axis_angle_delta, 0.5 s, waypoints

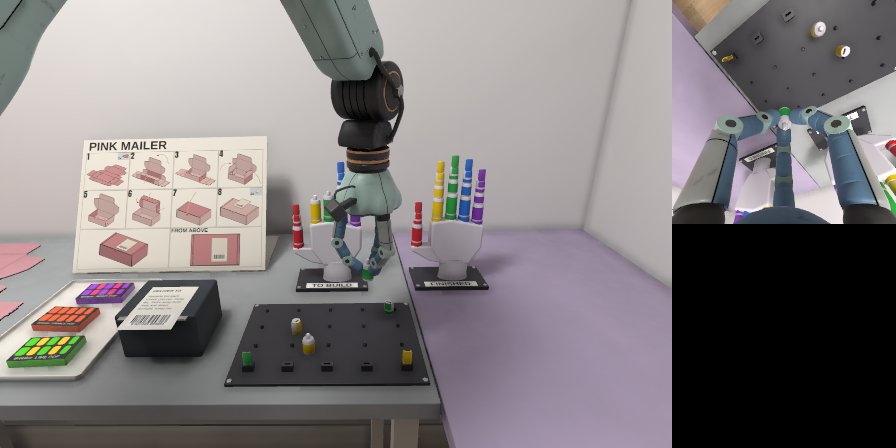R 479 -32 122, 1 -1 -100, 52 85 0, 12, tips 0 -14 145, 13 8 146, -12 7 146. Base. Camera -16 -276 400, 80 48 -36, 51 -86 -3

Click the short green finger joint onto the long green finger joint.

position: 7.1 11.1 15.5; rotation: 0.79 0.58 0.18 0.2; gripper: 0.0; thumb: 0.0 0.6 -0.3; index: -0.9 -0.5 -0.5; middle: 1.0 -0.5 -0.5
base: 0.0 0.0 0.0
